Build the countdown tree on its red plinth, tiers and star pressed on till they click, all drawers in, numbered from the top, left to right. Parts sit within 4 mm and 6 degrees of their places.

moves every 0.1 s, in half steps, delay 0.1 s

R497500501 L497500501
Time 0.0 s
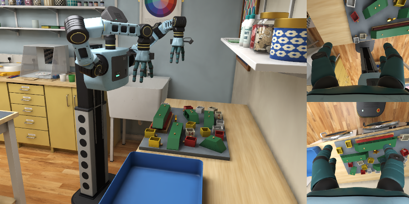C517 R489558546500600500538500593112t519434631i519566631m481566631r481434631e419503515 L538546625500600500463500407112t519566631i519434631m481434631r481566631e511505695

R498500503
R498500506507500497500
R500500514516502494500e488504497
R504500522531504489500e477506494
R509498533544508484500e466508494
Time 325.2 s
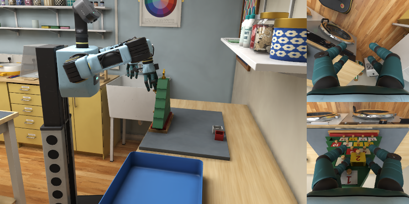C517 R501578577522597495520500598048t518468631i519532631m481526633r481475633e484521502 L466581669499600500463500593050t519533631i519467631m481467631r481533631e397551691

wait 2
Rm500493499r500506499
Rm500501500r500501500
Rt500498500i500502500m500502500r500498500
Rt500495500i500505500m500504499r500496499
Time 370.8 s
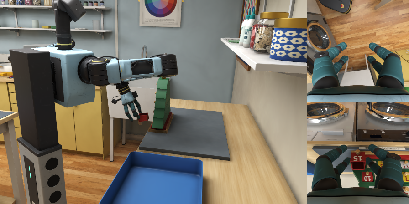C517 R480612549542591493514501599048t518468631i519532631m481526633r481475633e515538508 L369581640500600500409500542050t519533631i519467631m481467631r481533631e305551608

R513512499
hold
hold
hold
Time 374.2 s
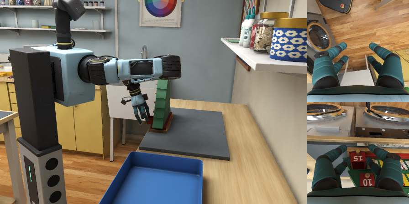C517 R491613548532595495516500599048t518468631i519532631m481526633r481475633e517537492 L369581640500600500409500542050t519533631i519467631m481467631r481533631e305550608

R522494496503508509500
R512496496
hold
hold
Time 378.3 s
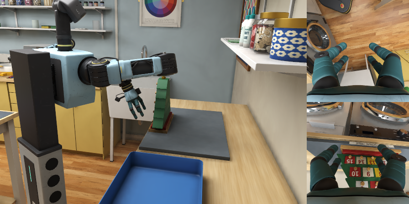C517 R484607558547588496506501600089t518447631i519553631m481553631r481448631e514537509 L369581640499600500409500542050t519533631i519467631m481467631r481533631e305552609

R496478528
hold
hold
hold
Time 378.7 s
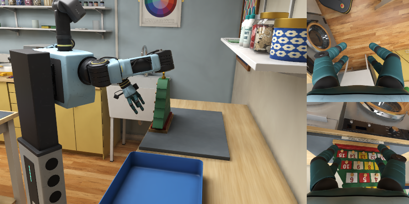C517 R484603564553585500501500600089t518447631i519553631m481553631r481448631e511534517 L369581640500600500409500542050t519533631i519467631m481467631r481533631e305552609

hold
hold
R501500498
hold
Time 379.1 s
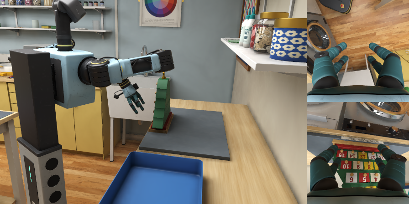C517 R484603564553585500501500600089t518447631i519553631m481553631r481448631e511534517 L369581640500600500409500542050t519533631i519467631m481467631r481533631e305552609

hold
hold
hold
hold
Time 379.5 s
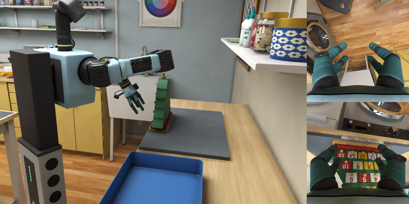C517 R484603564553585500501500600089t518447631i519553631m481553631r481448631e511534517 L369581640500600500409500542050t519533631i519467631m481467631r481533631e305552609

done
